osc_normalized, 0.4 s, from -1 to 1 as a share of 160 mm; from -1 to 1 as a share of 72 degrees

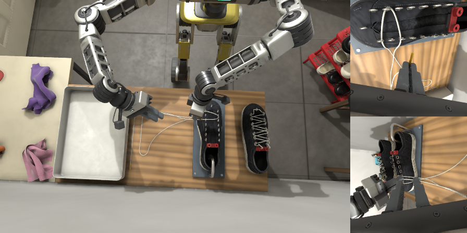R 548 -206 1078, 24 71 -67, 24 -71 -66, 20. L 521 -64 988, 35 -8 -93, 89 -28 36, 3. Base. Camera 687 -129 1866, -18 -2 -98, -5 100 -1

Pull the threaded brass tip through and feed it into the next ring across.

[0.000, 0.000, 0.000, 0.000, 0.000, 0.000, 0.64, 0.043, 0.237, -0.086, -0.004, 0.062, 0.213, 1.00, 0.000, 0.000, 0.000]
